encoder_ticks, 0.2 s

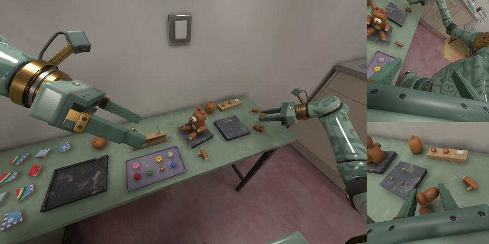R joints 23 48 18 76 -118 95 -93, 538 -494 77, 61 55 -57, 68 -73 1, 45. L joints 82 37 -45 124 -95 91 -12, 365 28 314, -18 -77 -61, -90 -13 42, 110. Torso joints 258. Base. Head -14 45. Camera 179 -20 495, 69 -17 -71, -24 -97 0
2307,2598,2252,2915,701,3127,993,45,2979,2472,1539,3457,973,3081,1912,110,258,0,0,2048,1892,2559

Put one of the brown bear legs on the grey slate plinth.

2265,2556,2259,3059,675,3110,1089,35,2980,2472,1540,3457,973,3082,1913,110,258,0,0,2048,1892,2559
